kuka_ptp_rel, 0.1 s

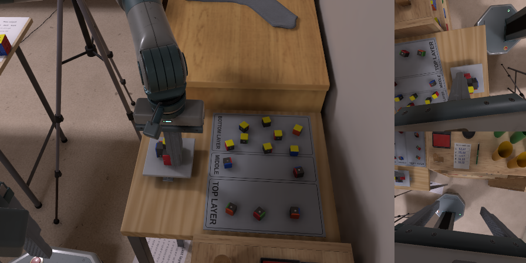R joints 100 36 -78 131 -72 98 -83, 422 -131 1196, 0 0 -100, 0 -100 0, 128. L joints 59 53 -75 121 -111 90 160, 488 270 924, 0 0 -100, -100 -8 0, 0. Torso joints 814. Base. Camera 648 -197 1603, -14 62 -77, 98 17 -5

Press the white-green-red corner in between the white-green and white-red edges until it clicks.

L: PTP_REL {A1 -0.19, A2 -0.01, A3 -0.06, A4 -0.15, A5 -0.20, A6 -0.18, A7 -0.11}
L: GRIP(0.1)
